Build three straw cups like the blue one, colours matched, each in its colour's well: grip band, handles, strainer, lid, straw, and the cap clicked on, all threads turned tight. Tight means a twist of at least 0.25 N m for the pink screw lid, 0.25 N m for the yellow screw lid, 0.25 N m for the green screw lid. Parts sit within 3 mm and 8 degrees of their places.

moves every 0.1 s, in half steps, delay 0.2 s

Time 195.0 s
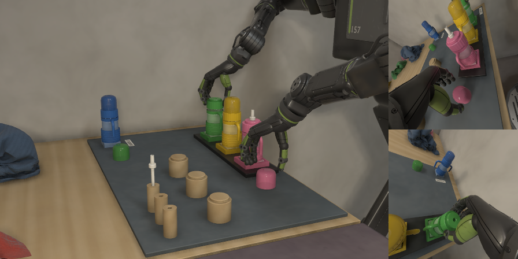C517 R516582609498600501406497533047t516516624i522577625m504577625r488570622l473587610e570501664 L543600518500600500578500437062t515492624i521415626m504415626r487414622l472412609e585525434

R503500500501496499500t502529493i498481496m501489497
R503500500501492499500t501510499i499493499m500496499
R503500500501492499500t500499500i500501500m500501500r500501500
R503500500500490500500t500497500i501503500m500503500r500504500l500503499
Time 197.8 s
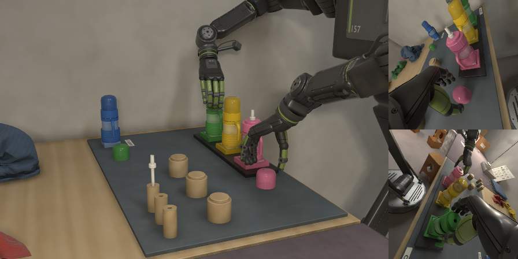C517 R516582609500600499535499406064t515507625i521586625m504586626r488587622l474582611e563505661 L543600518500600500578500437062t515492624i521415626m504415626r487414622l472412609e586525434

R501498501503392500500
R501498501504392501500
R501498501504398501500l500502499e455518460
R501498501504432501500
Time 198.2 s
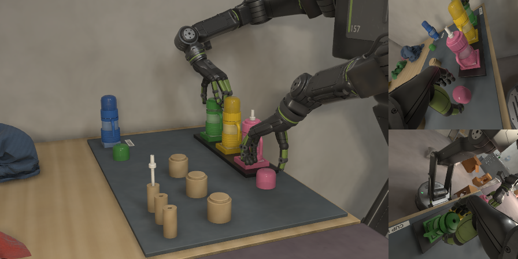C517 R516582609500600499588500453064t515507625i521586625m504586626r488587622l474583611e553512653 L543600518500600500578500437062t515492624i521415626m504415626r487414622l472412609e586525433

R501498501503474500500
Rl499504499
hold
Rt500504500i500496500m500495500r500495500l498505498
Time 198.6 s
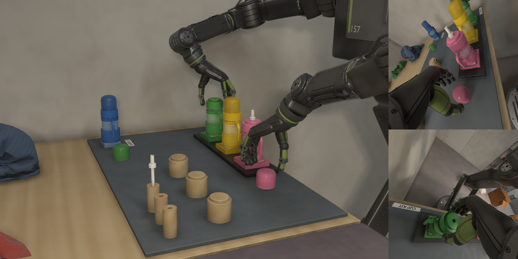C517 R516582609500600500600500502064t515507625i521586625m504586626r488587622l474582611e547514648 L543600517500600500578500437062t515492624i521415626m504415626r487414622l472412609e586525434

R503498500501504501500i500495500l498503498
R503498500501508501500t500504500i500495500m500495500r500495500l499503498
R503498500500508500500t500504500i500495500m500494500r500495500l499503498
R503498500499506501500t500504500i500495500r500495500l499503498
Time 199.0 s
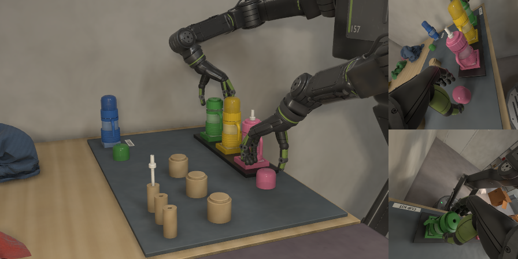C517 R516582610500600501600500500057t515511625i521582625m504582626r488582622l473583611e547514648 L543600518500600500578500437062t515492624i521415626m504415626r487414622l472412609e586525434

R503498500499506501500t500504500i500495500m500494500r500495500l499503498
R503496500500504500500t500500499i500499500m500499500r500494500l499508498
R501496499500504500500t501514498i500494499m500497499
R501498499500506500500t502530494i499487498m500493498l499505499
